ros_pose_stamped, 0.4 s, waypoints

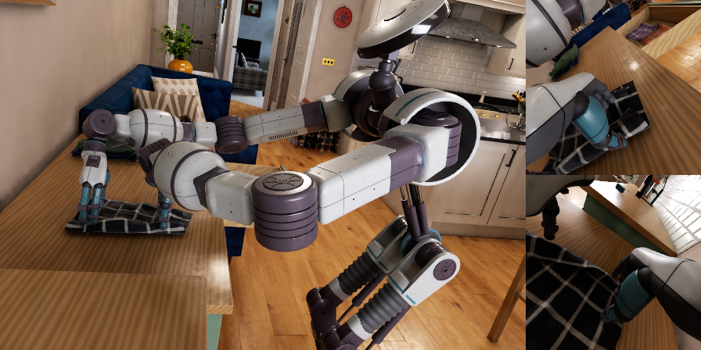R 897 -31 868, 1 1 -100, 2 100 1, 81, tips 21 8 154, 30 109 155, 5 109 155. L 700 -31 865, -1 1 -100, -1 100 1, 80, tips 21 -6 153, 30 -109 155, 6 -104 155. Base. Camera 659 1044 1436, -20 -91 -35, -98 16 15
right_pose: {position: {x: 0.8966, y: -0.0305, z: 0.8678}, orientation: {x: 0.011, y: 1.000, z: 0.007, w: 0.004}}
right_gripper: {position: 0.0805}
right_thumb: {thumb_x: 0.0214, thumb_y: 0.0083, thumb_z: 0.1541}
right_index: {index_x: 0.0299, index_y: 0.1094, index_z: 0.1550}
right_middle: {middle_x: 0.0054, middle_y: 0.1090, middle_z: 0.1550}
left_pose: {position: {x: 0.7001, y: -0.0307, z: 0.8649}, orientation: {x: 0.003, y: -1.000, z: -0.006, w: 0.004}}
left_gripper: {position: 0.0802}
left_thumb: {thumb_x: 0.0212, thumb_y: -0.0056, thumb_z: 0.1534}
left_index: {index_x: 0.0298, index_y: -0.1086, index_z: 0.1551}
left_middle: {middle_x: 0.0062, middle_y: -0.1038, middle_z: 0.1553}
base: {forward: 0.0000, left: 0.0000, turn_left: 0.000}

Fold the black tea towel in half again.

right_pose: {position: {x: 0.8959, y: -0.0316, z: 0.8678}, orientation: {x: 0.011, y: 1.000, z: 0.014, w: 0.006}}
right_gripper: {position: 0.0855}
right_thumb: {thumb_x: 0.0214, thumb_y: 0.0049, thumb_z: 0.1539}
right_index: {index_x: 0.0298, index_y: 0.1111, index_z: 0.1549}
right_middle: {middle_x: 0.0057, middle_y: 0.1102, middle_z: 0.1548}
left_pose: {position: {x: 0.7000, y: -0.0308, z: 0.8650}, orientation: {x: 0.003, y: -1.000, z: -0.012, w: 0.006}}
left_gripper: {position: 0.0856}
left_thumb: {thumb_x: 0.0211, thumb_y: -0.0045, thumb_z: 0.1531}
left_index: {index_x: 0.0296, index_y: -0.1103, index_z: 0.1547}
left_middle: {middle_x: 0.0058, middle_y: -0.1107, middle_z: 0.1547}
base: {forward: 0.0000, left: -0.0001, turn_left: 0.000}
